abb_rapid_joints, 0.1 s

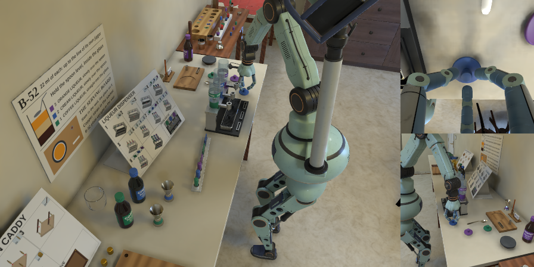R joints 50 32 111 10 33 62, 284 -355 41, 0 1 -100, -50 -87 -1, 28, tips 0 -23 146, 19 11 145, -18 10 145. Torso joints 288. Base. Camera 112 1165 1094, 20 -71 -68, -96 -27 0
MoveAbsJ [49.7,31.7,111.3,10.4,33.2,61.7], vmax, fine, tool0;
g_MoveTo 27.8;
Set_thumb [0.0,-22.9,145.7];
Set_index [18.8,10.9,145.1];
Set_middle [-18.2,10.5,145.3];
Set_torso [288.0];
Set_base [0.0,0.0,0.0];

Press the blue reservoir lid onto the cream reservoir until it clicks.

MoveAbsJ [49.6,33.0,111.4,10.8,31.7,61.3], vmax, fine, tool0;
g_MoveTo 32.6;
Set_thumb [0.0,-24.1,146.7];
Set_index [21.5,12.3,146.4];
Set_middle [-21.0,11.9,146.6];
Set_base [0.0,-0.1,0.0];
